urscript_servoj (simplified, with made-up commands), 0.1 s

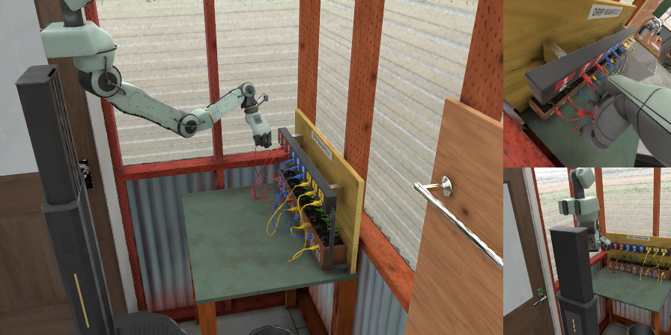R joints -30 46 61 -27 -107 99, 711 266 258, 5 22 -97, 25 -95 -20, 0, tips 23 42 129, 25 67 132, 8 54 75, -14 51 67. Torso joints 832. Base. Camera 291 -1622 1121, 17 88 -45, 98 -20 -2
servoj([-0.5215, 0.8023, 1.0643, -0.4748, -1.8644, 1.7348])
rq_move(255)
set_thumb([0.023, 0.042, 0.129])
set_index([0.025, 0.067, 0.132])
set_middle([0.008, 0.054, 0.075])
set_ring([-0.014, 0.051, 0.067])
set_torso([0.832])
set_base([0.000, 0.000, 0.0000])

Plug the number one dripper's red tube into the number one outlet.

servoj([-0.5350, 0.8086, 1.0293, -0.5172, -1.8194, 1.9708])
set_thumb([0.025, 0.064, 0.115])
set_index([0.030, 0.044, 0.115])
set_middle([0.008, 0.054, 0.076])
set_ring([-0.014, 0.051, 0.068])
